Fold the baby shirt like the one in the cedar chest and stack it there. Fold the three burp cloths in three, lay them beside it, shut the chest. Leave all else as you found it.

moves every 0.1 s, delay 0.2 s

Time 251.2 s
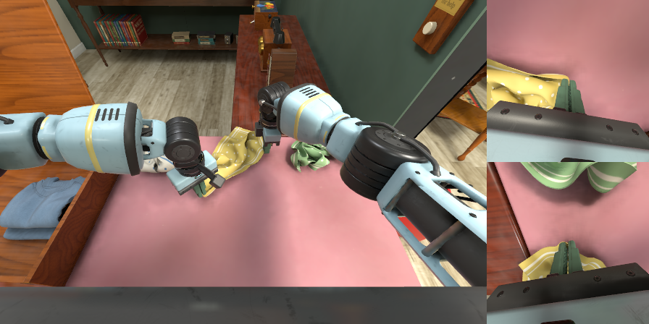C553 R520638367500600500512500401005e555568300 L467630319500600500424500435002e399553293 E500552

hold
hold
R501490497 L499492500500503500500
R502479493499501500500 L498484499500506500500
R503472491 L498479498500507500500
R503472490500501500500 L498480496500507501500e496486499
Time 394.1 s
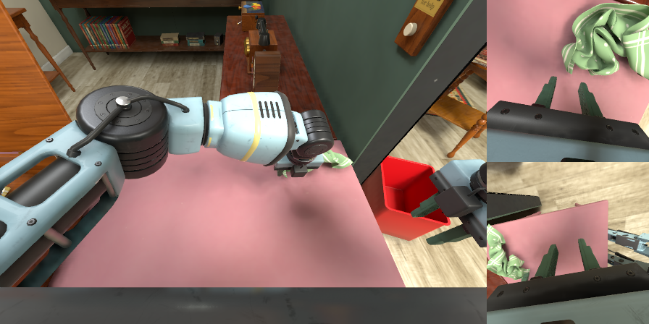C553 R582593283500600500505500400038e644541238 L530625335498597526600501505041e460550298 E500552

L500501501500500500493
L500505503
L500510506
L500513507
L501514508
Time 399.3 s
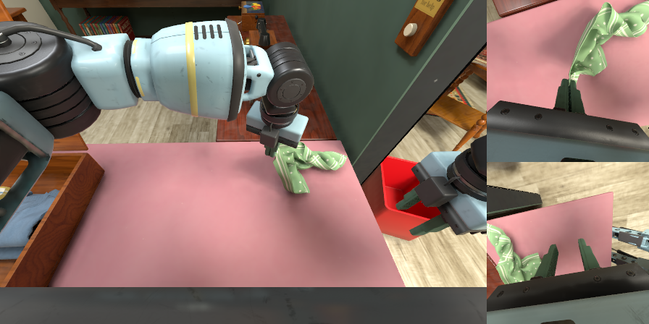C553 R576593288500600500505500400038e642537246 L511595329500599512587506452002e438533301 E500552

R494500504 L468498489496517502500e470498498
R494500504 L466505489497517501500e464500496
R495500504 L462511489497517501500e463504495
R495500504 L460515489497517501500
R494500504 L459518489497517501500
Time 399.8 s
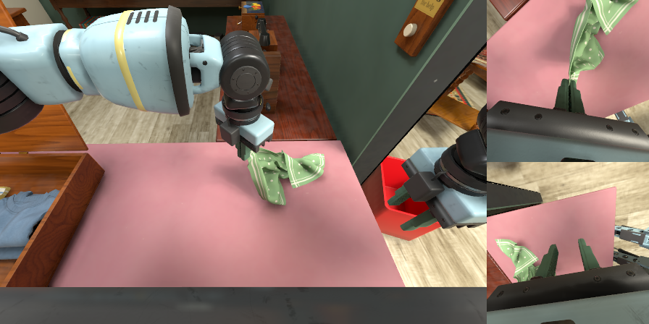C553 R573594290500600500505500400038e640536250 L496594324500600507570504429002e424532300 E500552

R494500504e495493508 L458520489497517501500
R495500504 L459521489497517501500
R496499504 L460520489498516501500
R495500504 L463520490499513501500e468508485
R495500504 L465519491500511500500e470506484
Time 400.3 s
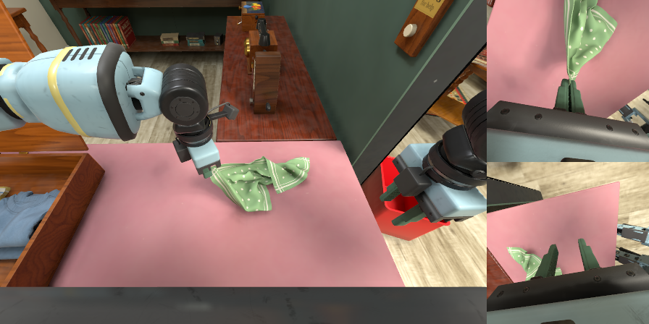C553 R570594292500600500505500400038e638534255 L471606317500600501541500409002e399539293 E500552

R495500503 L465519491500510500500
R495500503 L466520491500509500500
R495499503 L468520492500508501500
R496500503 L470521493500508501500
R497500504 L472520493500508500500
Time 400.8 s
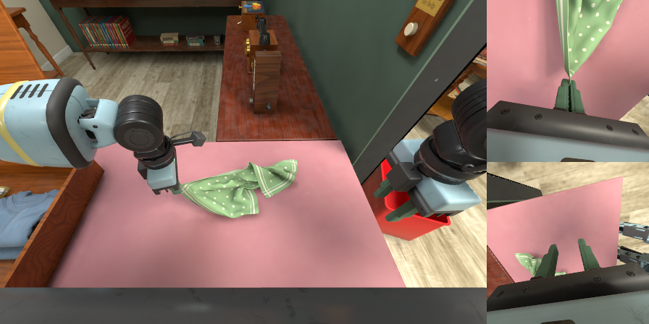C553 R568593294500600500505500400038e636533258 L453616311500600500524500403002e384543283 E500552

R497500503 L475518493500508500500
R497500501 L484511496
L495504499
hold
L501500500
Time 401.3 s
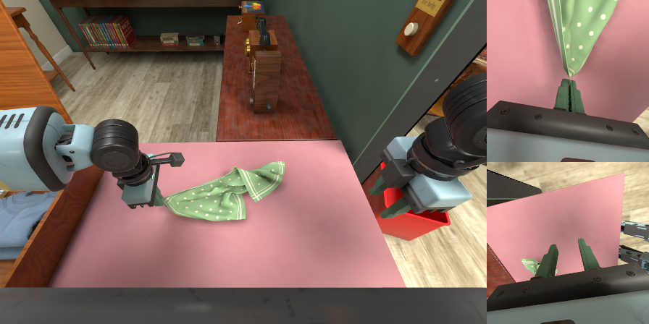C553 R566593295500600500505500400038e635532260 L443623308500600500514500401002e377547276 E500552

hold
R500500500
hold
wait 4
R496503510500495500500 L500510500e501501501
R491506519500490500500 L500521500e502506502
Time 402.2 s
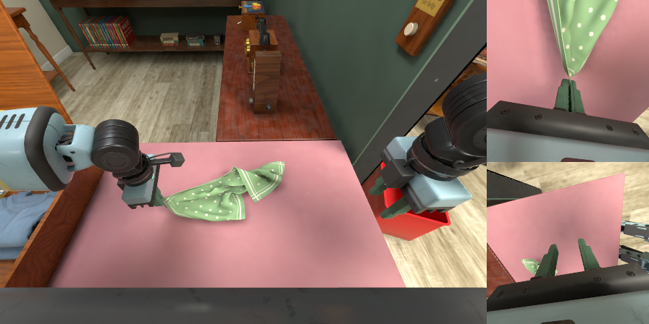C553 R566593295500600500505500400038e635532260 L443623308500600500514500401002e377547276 E500552

R488508524499487500500 L500526501e503509503
R488509525500486500500 L500524500500500500517
R488509526501485500500 L500514500
R487509526501485500500 L500505499500500500529
R486510527500485500500 L500500500
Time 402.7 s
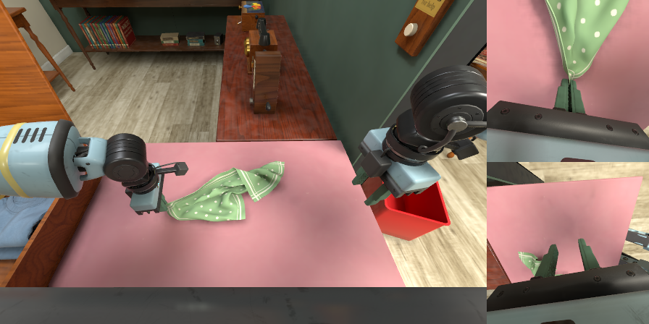C553 R562596304500600500523500403038e630532268 L443633308500600500514500401009e378550277 E500552

R485511527500484500500e482501521 L500498500
R485511527501484500500e481501520 L502489501500499500500
R485511527501484500500e481503519 L504479502500498500500
R485512527500484500500e480506519 L507475503500497500500
R484513527500483500500e478506519 L510478503500497500500
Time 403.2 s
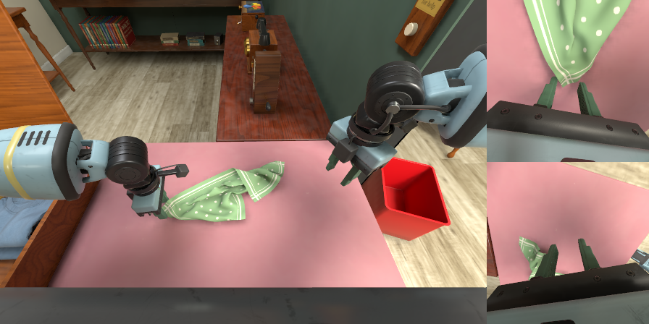C553 R554602318500600500550500414038e619533280 L443632308500600500515500401038e378550278 E500552

R484514527501483501500 L513484504500495500500
R483512527501483501500 L516489504500493500500
R482512527501483500500 L520493504500493500500
R481512527501484500500 L523494504500493499500
R481513526500484500500 L526495504499492499500
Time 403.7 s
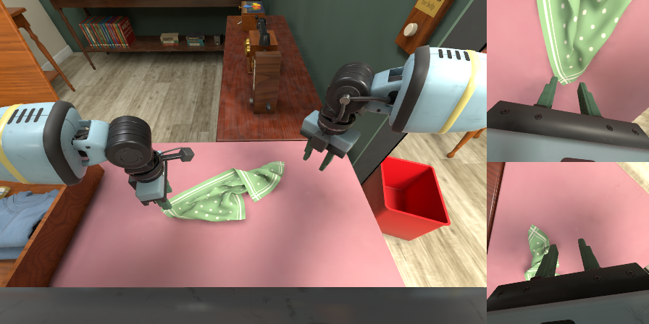C553 R546609333500600500575500434038e607537290 L449622310500600500523500403038e382546281 E500552

R482513525500484500500 L529496504499492500500
R484514522501484500500 L530497504500493500500
R485516519501485500500 L527499503500495500500e523498514
R487517515501486500500 L517500501500497500500
R490519513501487500500
